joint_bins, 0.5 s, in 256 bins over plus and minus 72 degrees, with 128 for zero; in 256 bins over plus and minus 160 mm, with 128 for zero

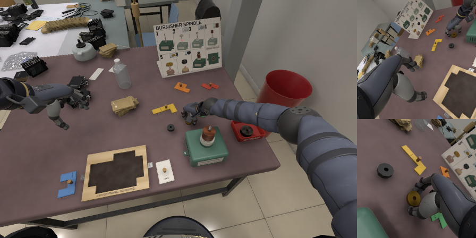R joints 66 15 -106 54 73 -22 13, 637 -41 15, 0 0 -100, 78 63 0, 41, tips 15 18 125, 24 74 126, 6 74 125, -10 40 66, -21 39 60. L joints 101 92 -99 133 74 -58 29, 420 319 322, 0 -1 -100, -95 30 0, 64, tips 15 -7 125, 24 -86 126, 6 -86 125, -10 -40 66, -22 -39 60. Torso joints 795. Base. Head 2 53. Camera 124 2 713, 60 2 -80, 3 -100 0

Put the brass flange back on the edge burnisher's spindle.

128 128 128 127 129 128 127 50 129 138 125 127 125 127 128 125 126 128 128 124 128 128 125 128 128 128 128 128 128 128 171 128 128 128 128 128 128 128 128 128 128 128 128 128 128 128 128 128 128 128 128 128
